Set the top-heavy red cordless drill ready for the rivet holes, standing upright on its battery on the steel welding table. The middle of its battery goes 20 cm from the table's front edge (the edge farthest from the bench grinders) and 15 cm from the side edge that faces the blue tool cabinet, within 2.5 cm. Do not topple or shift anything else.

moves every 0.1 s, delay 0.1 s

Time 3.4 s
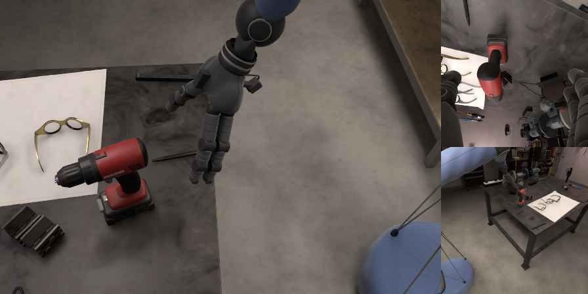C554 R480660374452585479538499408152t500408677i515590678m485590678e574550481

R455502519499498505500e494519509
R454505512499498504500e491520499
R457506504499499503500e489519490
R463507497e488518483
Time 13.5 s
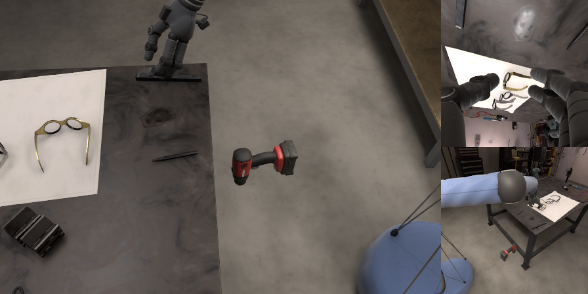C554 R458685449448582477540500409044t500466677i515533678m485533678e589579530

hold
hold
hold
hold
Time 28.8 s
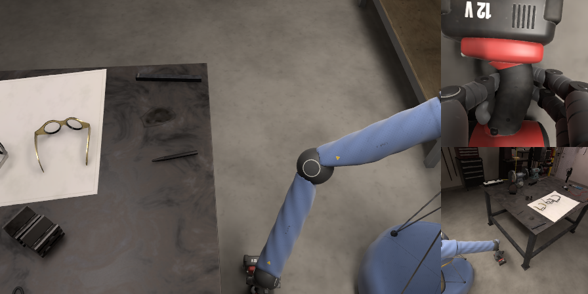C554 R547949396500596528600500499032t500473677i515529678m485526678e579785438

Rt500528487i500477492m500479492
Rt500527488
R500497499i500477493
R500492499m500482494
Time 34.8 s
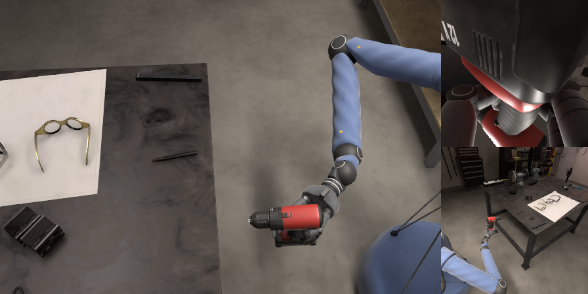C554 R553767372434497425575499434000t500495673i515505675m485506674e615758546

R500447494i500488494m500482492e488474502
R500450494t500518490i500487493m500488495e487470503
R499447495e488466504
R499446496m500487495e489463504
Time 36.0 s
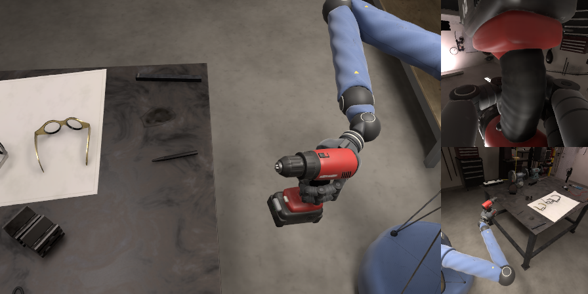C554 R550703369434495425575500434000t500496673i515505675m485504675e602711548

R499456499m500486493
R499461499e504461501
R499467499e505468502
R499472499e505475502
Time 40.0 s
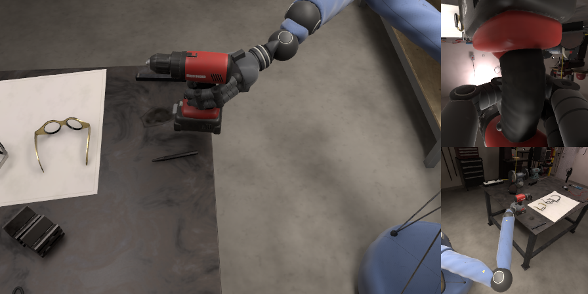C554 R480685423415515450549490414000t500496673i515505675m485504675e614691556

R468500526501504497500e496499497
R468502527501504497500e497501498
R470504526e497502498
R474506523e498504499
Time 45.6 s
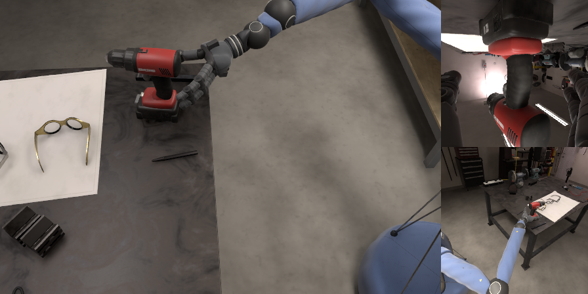C554 R471703454413521455544491411152t500408677i515590678m485590678e627698566

R533496515
R534496516e533502516
R534496516e535502516
R533496515e533503514
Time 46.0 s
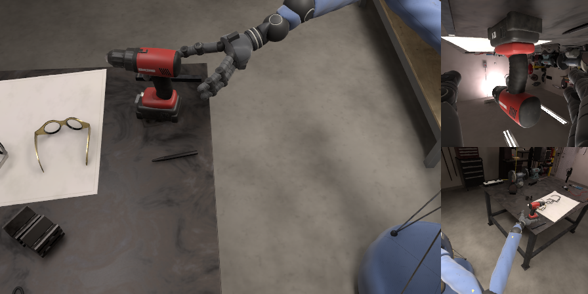C554 R485703461413521455544491411152t500408677i515590678m485590678e641699572

R529497513
R524498511
R518498508
R513497505
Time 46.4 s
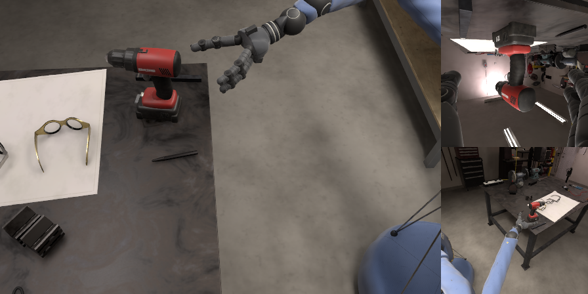C554 R495702467413521455544491411152t500408677i515590678m485590678e652701577

R507498502
R503498500
R501498499
hold
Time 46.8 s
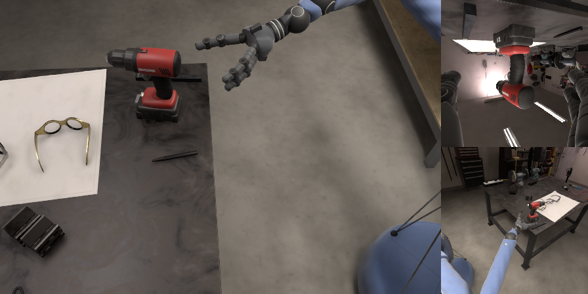C554 R497702468413521455544491411152t500408677i515590678m485590678e654701577

hold
hold
hold
hold
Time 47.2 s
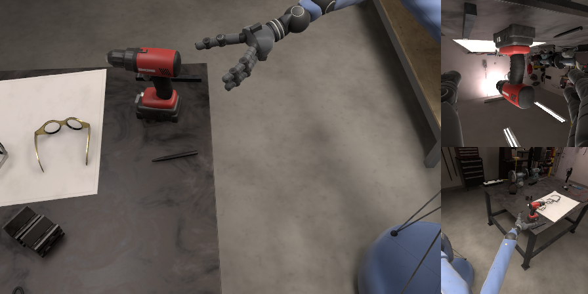C554 R497702468413521455544491411152t500408677i515590678m485590678e654701577

hold
hold
hold
hold
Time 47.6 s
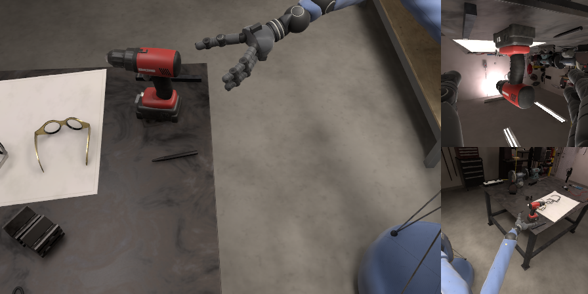C554 R497702468413521455544491411152t500408677i515590678m485590678e654701577

done
